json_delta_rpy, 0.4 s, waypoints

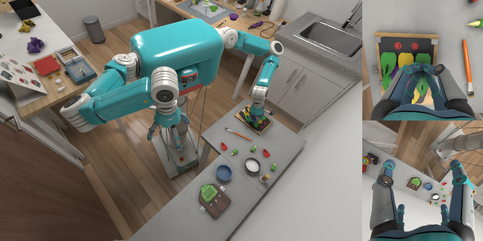R 410 -233 438, 0 0 -100, 0 100 0, 126, tips 0 -73 123, 72 0 123, 0 72 123, -72 0 123. L 381 354 52, 28 6 -96, 84 -49 22, 3, tips 0 7 123, 7 0 124, 0 -9 124, -10 0 124. Base. Camera 703 -340 965, -49 26 -83, 46 89 1

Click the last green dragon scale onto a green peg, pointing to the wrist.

{"right": {"position": {"x": 0.2, "y": 0.1, "z": -0.1}}, "left": {"position": {"x": 12.6, "y": 3.3, "z": -2.7}, "rotation": {"roll": 0.0, "pitch": 2.5, "yaw": -0.7}, "grip": 0.11, "thumb": {"thumb_x": 0.0, "thumb_y": 7.1, "thumb_z": -0.3}, "index": {"index_x": 7.6, "index_y": 0.0, "index_z": -0.3}, "middle": {"middle_x": 0.0, "middle_y": -7.2, "middle_z": -0.7}, "ring": {"ring_x": -7.3, "ring_y": 0.0, "ring_z": -0.8}}}
